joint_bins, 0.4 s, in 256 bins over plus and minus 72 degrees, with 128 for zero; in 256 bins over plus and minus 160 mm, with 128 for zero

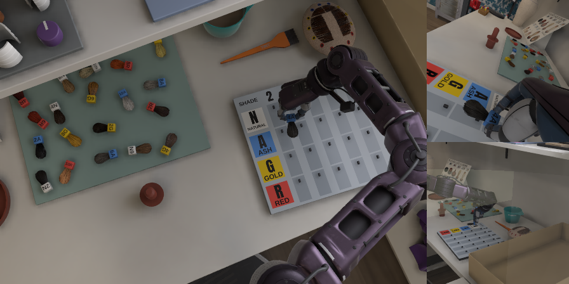R joints 94 86 -115 80 134 -73 -81, 349 -420 80, -21 8 -97, 42 91 -2, 7, tips 13 26 104, 13 54 105, 5 38 53, -8 36 47, -18 35 43. Torso joints 602. Base. Camera 177 -104 1130, 20 -12 -97, -52 -85 0

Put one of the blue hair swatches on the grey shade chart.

118 125 125 116 134 124 99 0 128 128 128 128 128 128 128 128 128 128 128 128 128 128 128 128 128 128 128
